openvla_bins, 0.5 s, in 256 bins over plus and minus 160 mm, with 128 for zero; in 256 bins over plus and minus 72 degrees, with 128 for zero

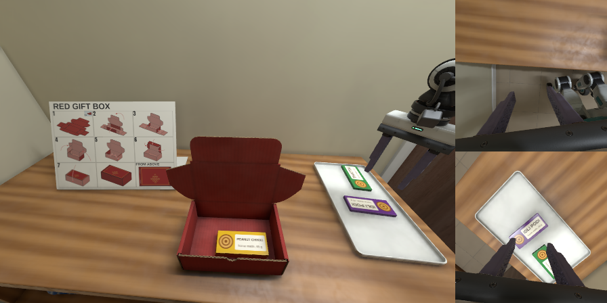R 439 66 469, 0 82 57, -53 -49 70, 68. L -407 180 229, 0 82 57, 99 -8 11, 70. Base. Camera 450, 0 -82 -57

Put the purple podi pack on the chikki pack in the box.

130 133 121 128 183 166 137 128 128 128 128 128 128 139 128 128 128
